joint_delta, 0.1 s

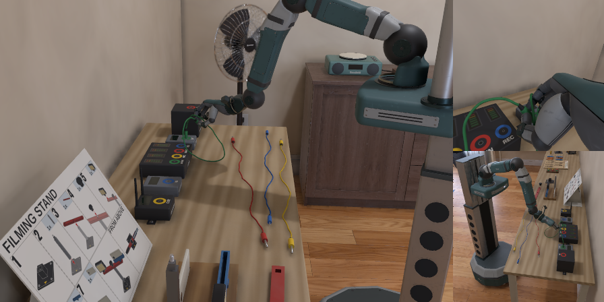R joints 1 64 100 -48 43, 718 22 130, 53 40 -75, 79 -56 26, 1, tips 17 35 106, 19 56 108, 7 45 63. Torso joints 737. Base. Camera -105 1453 698, 41 -83 -38, -90 -44 1

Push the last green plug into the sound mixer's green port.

R468510514458600499t501505497i501494497m500500500 B500500500
